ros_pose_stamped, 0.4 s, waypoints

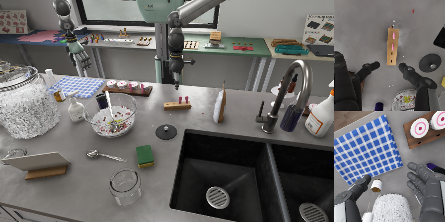R 469 -423 1096, 0 1 -100, 29 96 1, 78, tips 0 -50 145, 23 46 147, 0 46 147, -23 47 147. L 533 175 1064, 0 1 -100, 97 25 0, 40, tips 0 29 145, 23 -98 133, 0 -28 146, -23 -103 129. Base. Camera 1437 333 1597, -77 -18 -62, -21 98 -3
right_pose: {position: {x: 0.4689, y: -0.4230, z: 1.0963}, orientation: {x: 0.147, y: 0.989, z: 0.003, w: 0.002}}
right_gripper: {position: 0.0782}
right_thumb: {thumb_x: 0.0000, thumb_y: -0.0495, thumb_z: 0.1447}
right_index: {index_x: 0.0230, index_y: 0.0463, index_z: 0.1469}
right_middle: {middle_x: 0.0000, middle_y: 0.0464, middle_z: 0.1466}
right_ring: {ring_x: -0.0230, ring_y: 0.0465, ring_z: 0.1469}
left_pose: {position: {x: 0.5332, y: 0.1751, z: 1.0645}, orientation: {x: -0.613, y: -0.790, z: -0.003, w: 0.002}}
left_gripper: {position: 0.0398}
left_thumb: {thumb_x: 0.0000, thumb_y: 0.0294, thumb_z: 0.1451}
left_index: {index_x: 0.0230, index_y: -0.0977, index_z: 0.1334}
left_middle: {middle_x: 0.0000, middle_y: -0.0281, middle_z: 0.1465}
left_ring: {ring_x: -0.0230, ring_y: -0.1028, ring_z: 0.1289}
base: {forward: 0.0000, left: 0.0000, turn_left: 0.000}

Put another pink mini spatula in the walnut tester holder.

right_pose: {position: {x: 0.4689, y: -0.4232, z: 1.0963}, orientation: {x: 0.147, y: 0.989, z: 0.004, w: 0.001}}
right_gripper: {position: 0.0784}
right_thumb: {thumb_x: 0.0000, thumb_y: -0.0491, thumb_z: 0.1447}
right_index: {index_x: 0.0230, index_y: 0.0460, index_z: 0.1468}
right_middle: {middle_x: 0.0000, middle_y: 0.0468, middle_z: 0.1466}
right_ring: {ring_x: -0.0230, ring_y: 0.0462, ring_z: 0.1467}
left_pose: {position: {x: 0.5393, y: 0.1955, z: 1.0525}, orientation: {x: -0.604, y: -0.797, z: -0.005, w: 0.002}}
left_gripper: {position: 0.0401}
left_thumb: {thumb_x: 0.0000, thumb_y: 0.0296, thumb_z: 0.1450}
left_index: {index_x: 0.0230, index_y: -0.1025, index_z: 0.1288}
left_middle: {middle_x: 0.0000, middle_y: -0.0282, middle_z: 0.1464}
left_ring: {ring_x: -0.0230, ring_y: -0.1030, ring_z: 0.1286}
base: {forward: 0.0000, left: -0.0001, turn_left: 0.000}
